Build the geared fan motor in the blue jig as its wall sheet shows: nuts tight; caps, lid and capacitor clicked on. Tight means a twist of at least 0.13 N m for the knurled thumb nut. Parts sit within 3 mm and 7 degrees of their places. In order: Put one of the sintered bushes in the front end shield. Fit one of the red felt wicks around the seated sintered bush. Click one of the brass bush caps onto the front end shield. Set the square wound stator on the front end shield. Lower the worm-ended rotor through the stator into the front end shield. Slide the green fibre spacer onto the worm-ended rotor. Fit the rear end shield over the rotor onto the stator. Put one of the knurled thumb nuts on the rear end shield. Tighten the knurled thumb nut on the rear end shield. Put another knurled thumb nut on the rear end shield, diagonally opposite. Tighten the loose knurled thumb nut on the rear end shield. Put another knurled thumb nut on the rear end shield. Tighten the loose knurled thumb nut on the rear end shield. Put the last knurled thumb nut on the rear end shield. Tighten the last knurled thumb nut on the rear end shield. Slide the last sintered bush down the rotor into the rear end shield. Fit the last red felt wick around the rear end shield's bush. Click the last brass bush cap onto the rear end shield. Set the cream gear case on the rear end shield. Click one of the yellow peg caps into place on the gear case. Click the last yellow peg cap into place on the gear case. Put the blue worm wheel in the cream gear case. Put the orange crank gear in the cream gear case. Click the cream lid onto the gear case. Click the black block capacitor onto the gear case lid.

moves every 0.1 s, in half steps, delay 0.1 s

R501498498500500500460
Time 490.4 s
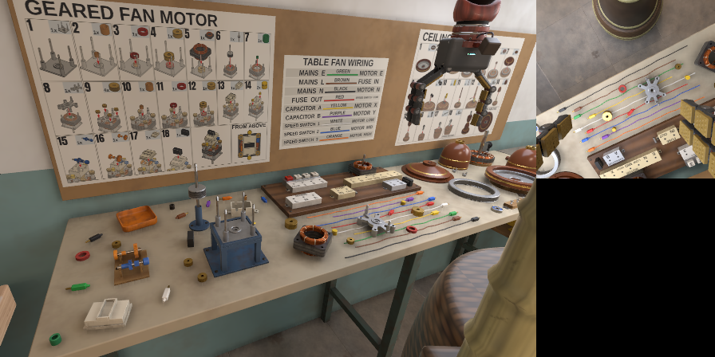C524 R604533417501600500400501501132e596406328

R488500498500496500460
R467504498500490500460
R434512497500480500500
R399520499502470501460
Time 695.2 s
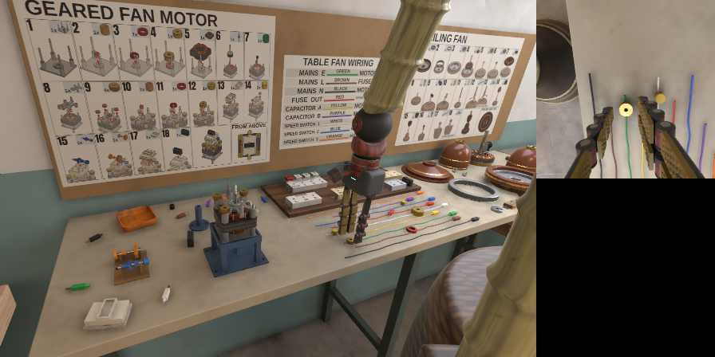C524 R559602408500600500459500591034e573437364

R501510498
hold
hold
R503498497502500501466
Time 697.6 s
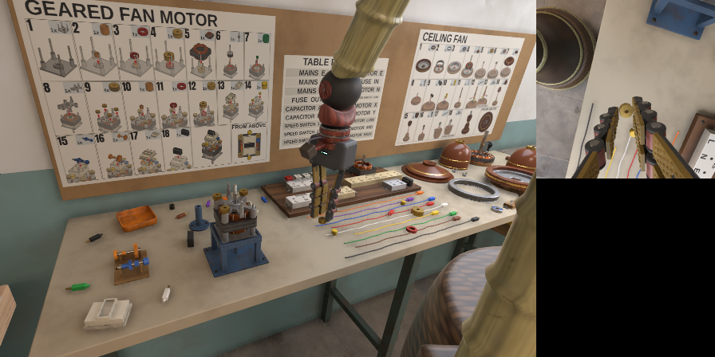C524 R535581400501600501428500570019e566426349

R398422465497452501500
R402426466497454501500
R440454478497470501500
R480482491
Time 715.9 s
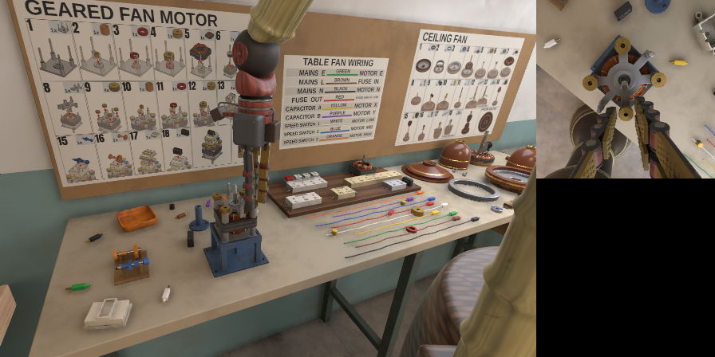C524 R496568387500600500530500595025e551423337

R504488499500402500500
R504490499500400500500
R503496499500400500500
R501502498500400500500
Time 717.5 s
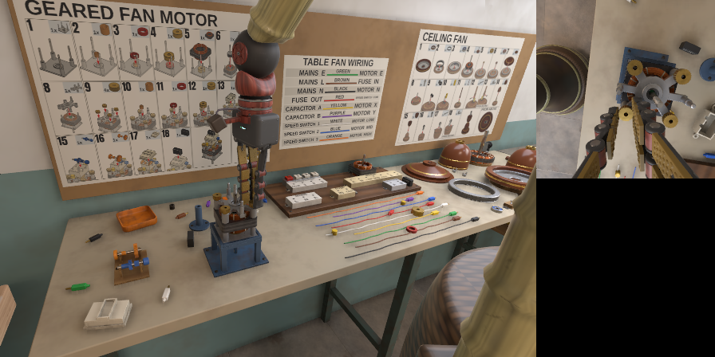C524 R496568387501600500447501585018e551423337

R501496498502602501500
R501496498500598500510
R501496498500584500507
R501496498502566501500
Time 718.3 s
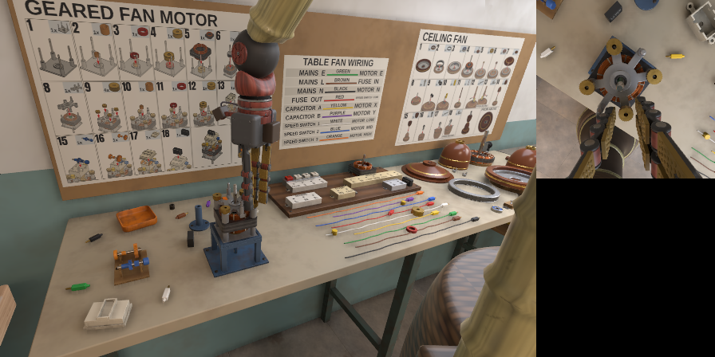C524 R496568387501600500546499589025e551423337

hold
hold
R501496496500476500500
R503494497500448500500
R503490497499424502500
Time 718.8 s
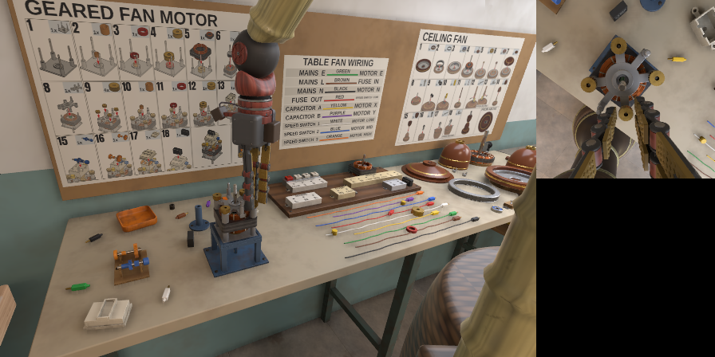C524 R496568387501600500536500593025e551423337

R503488497499408502500
R503488499500402500500
R504492499500400500500
R503496499500400500500
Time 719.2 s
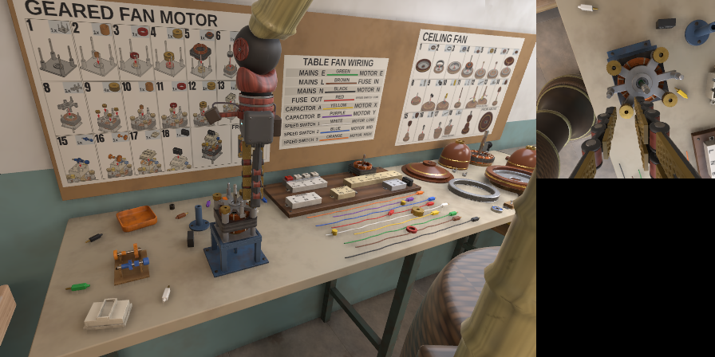C524 R496566387500600500471500596025e551422336

R503500499500400500500
R501502498500400500500
R501504498500402500487
R501504498500414500500
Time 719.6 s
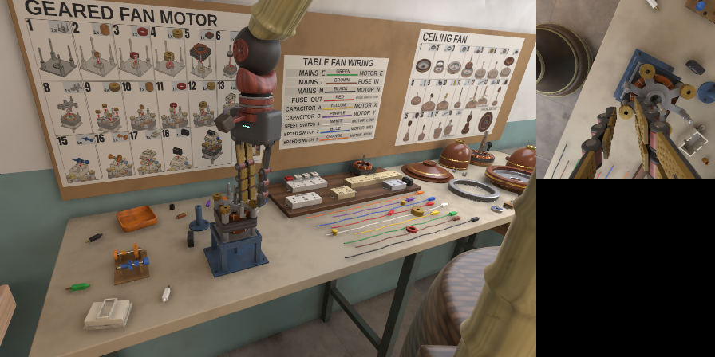C524 R496567387500600500415500553025e551423337

R503502499500438500500
R503498497500488500500
R503496497500536500500
R501496496500572500500
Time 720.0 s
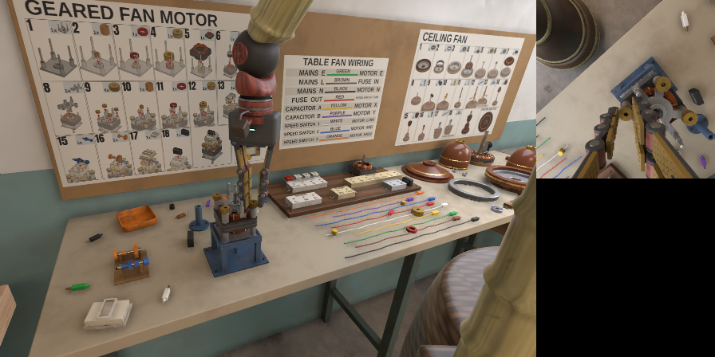C524 R496568387501600500404501527018e551423337

R501496496500592500500
R501496496502600501500
R501496496502600501490
R501496498500600500500
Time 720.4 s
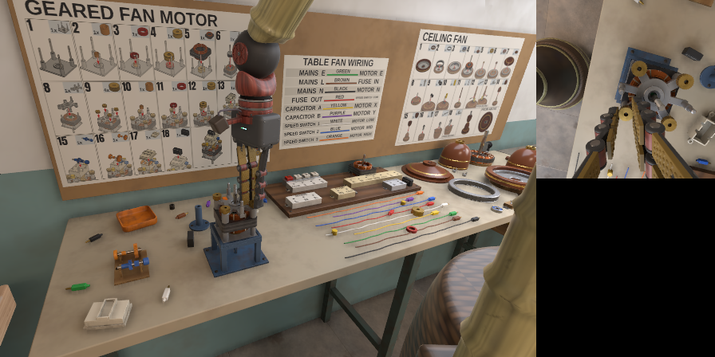C524 R496568387501600500440500580018e551423337

R501496498500600500500
R501496498500600500500
R501496498500598500510
R501496498500586500507
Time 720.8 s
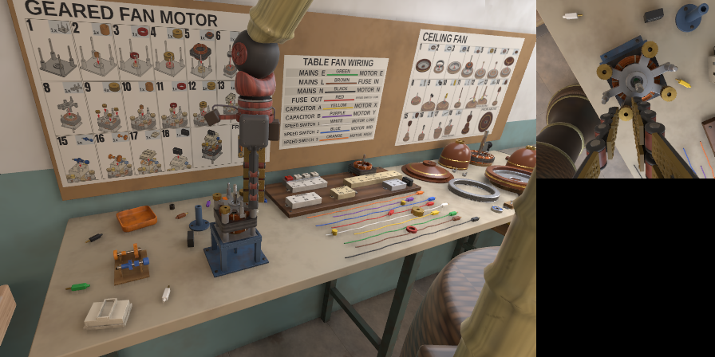C524 R496568387501600500507500600017e550423337

R501496498502566501500
R503496499502538501500
R503496499500510500500
R503496497500478500500
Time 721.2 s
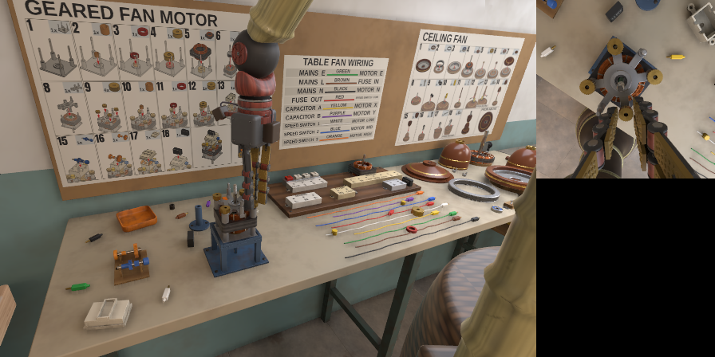C524 R496568387501600500546499589024e551423337

R503494499500450500500
R503492497500424500500
R503488497499408502500
R503488497499400502500
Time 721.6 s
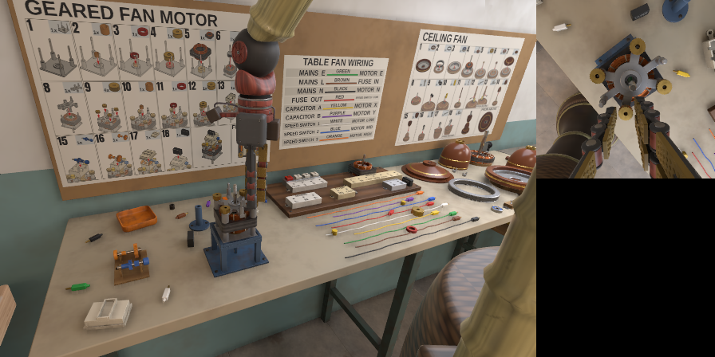C524 R496567387501600500507500600025e551423337

R504490499500400500500
R504496499500400500500
R501500498500400500500
R501504498500400500500
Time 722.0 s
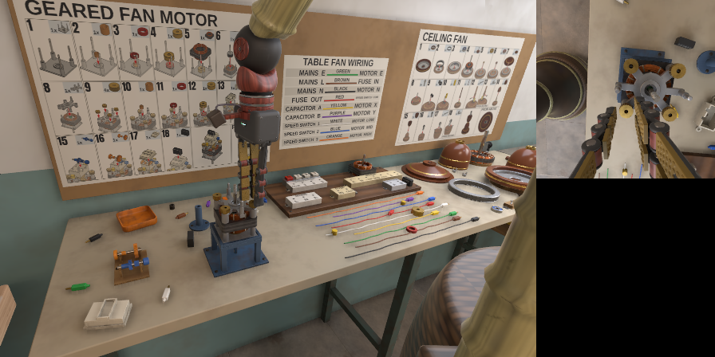C524 R496566387500600500439500579024e552422336

R501504498500402500488
R503502499500416500500
R503500499500438500500
R503500497500486500500
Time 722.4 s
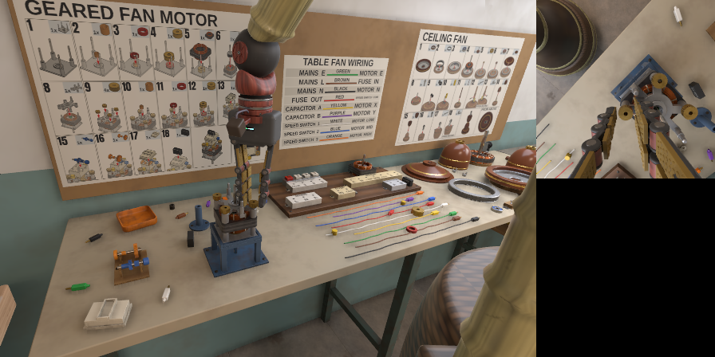C524 R496568387501600500404501526024e551423337

R503498497500536500500
R501498496500572500500
R501498496500592500500
R501498496500600500500
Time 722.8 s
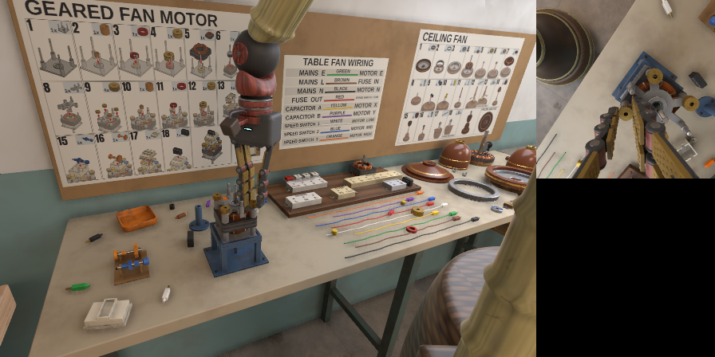C524 R496568387501600500415501553018e551423337

R501498496500600500490
R501498498502600501500
R501498498500600500500
R501498498500600500500
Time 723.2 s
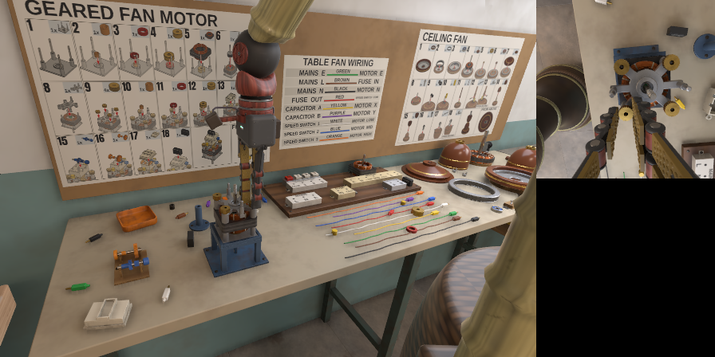C524 R496568387501600500472500596018e551423337

R501498498500598500510
R501498498502586501506
R501498498502566501500
R501496498500538500500
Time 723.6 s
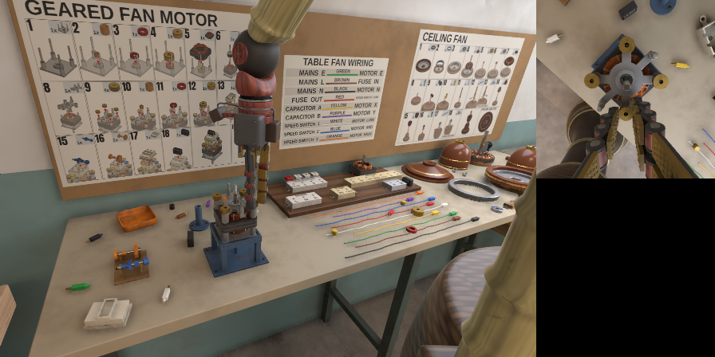C524 R496568387500600500536500593018e551423337

hold
hold
hold
hold
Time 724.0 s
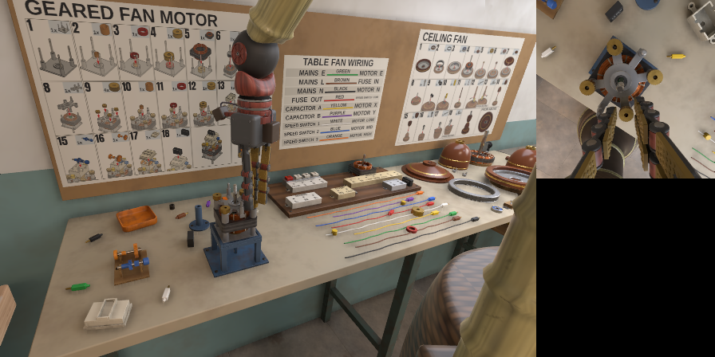C524 R496568387501600500546500589024e550423337

hold
hold
R503496499500476500500
R503494497500448500500
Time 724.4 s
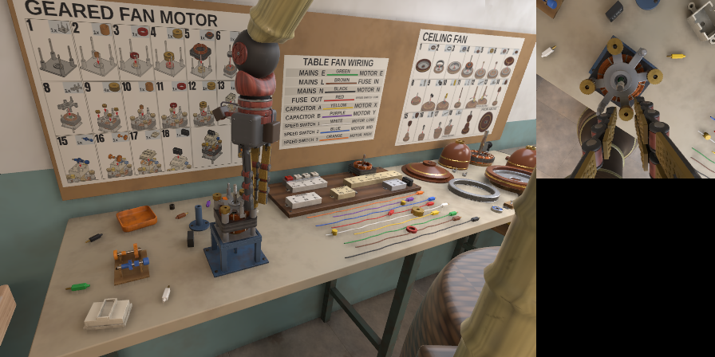C524 R496568387501600500545500590024e551423337

R503492497500424500500
R503490497502410501500
R504488499499402502500
R504490499500400500500
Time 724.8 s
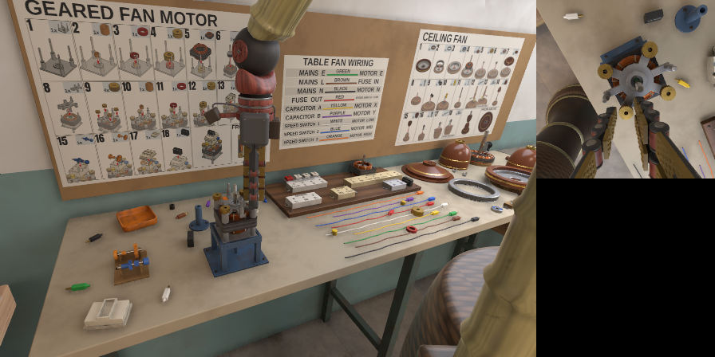C524 R496567387501600500489500599024e551423337

R503494499500400500500
R501500496500398500500
R501504498500398500500
R503506499500402500488
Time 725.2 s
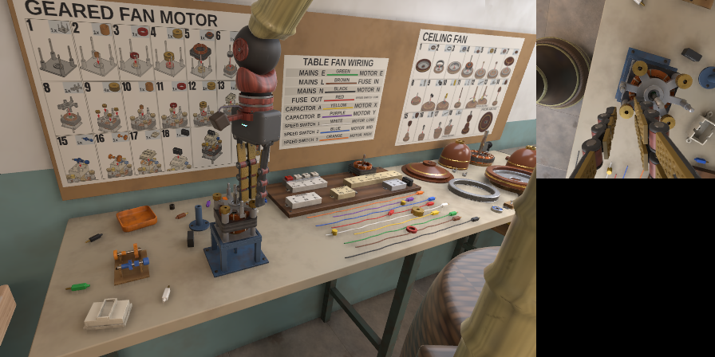C524 R496567387501600500425500567024e551422336

R503504499500416500500
R503500499500438500500
R501498498500488500500
R501496496500536500500
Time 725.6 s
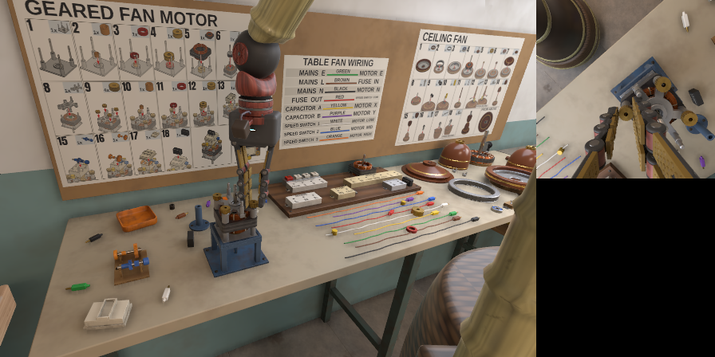C524 R496568387501600500402501520018e551423337

R501496496500572500500
R501496496500592500500
R501496498500600500490
R501496498502600501500
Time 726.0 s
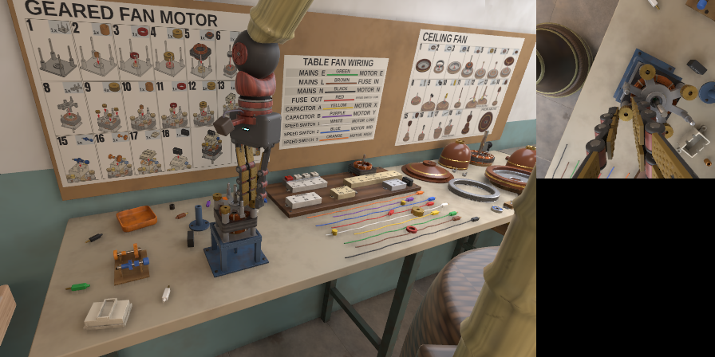C524 R496568387501600500426501568018e551423337

R501496498502600501500
R501496498500600500500
R501496498499600502500
R501496498502598501510
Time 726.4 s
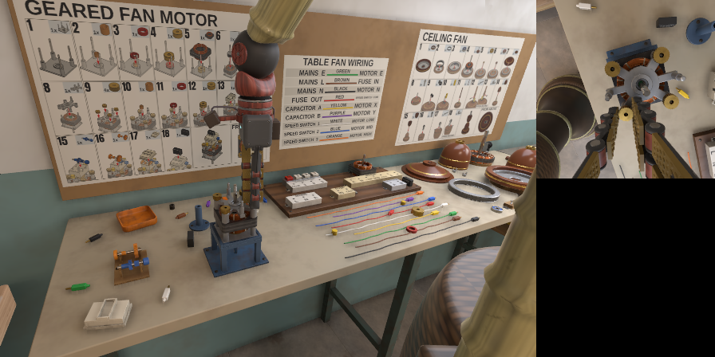C524 R496568387501600500489500599017e550423337

R501496498502586501507
R501496498500566500500
R501496498499538502500
R503496497500510500500
